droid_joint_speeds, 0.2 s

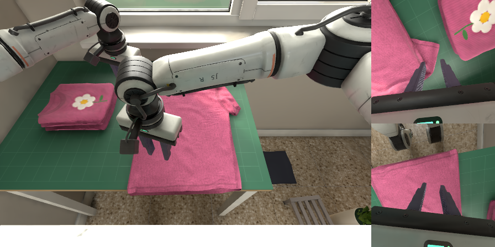R joints 91 0 -100 95 -90 80 -66, 353 74 851, 0 -1 -100, 33 95 -1, 38. L joints 82 26 -85 63 77 -83 19, 622 203 852, 13 3 -99, 30 95 7, 42. Torso joints 337. Base. Head 0 55. Camera 142 0 1295, 57 0 -82, 0 -100 0

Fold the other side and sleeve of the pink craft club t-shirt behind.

[-0.06, -0.37, -0.03, -0.14, -0.03, -0.06, -0.28, 0.68, -0.04, 0.13, 0.08, 0.05, 0.05, -0.04, 0.37, 0.66, 0.001, 0.000, 0.000, 0.00, 0.00, 0.00]
